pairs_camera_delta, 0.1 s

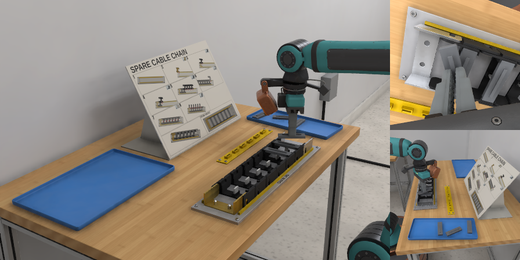R 284 3 1526, 2 92 38, -6 38 -92, 5. Camera 1504, -2 -93 -37

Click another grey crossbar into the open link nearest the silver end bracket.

position x=-38 y=+19 z=-45 rotation rx=-0.2 ry=+15.1 rz=+6.6 grip=-5
